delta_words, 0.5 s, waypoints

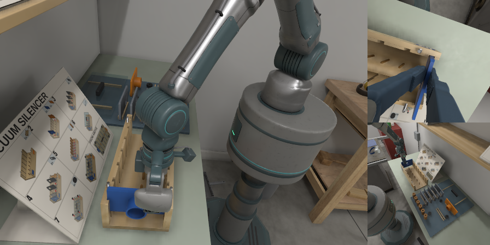R -4 497 368, 0 100 -1, 2 -1 -100, 8. Base. Camera 621, 8 58 81, 99 -14 0

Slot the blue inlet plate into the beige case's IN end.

R down 40 tipaway 0 close 8 B500500500
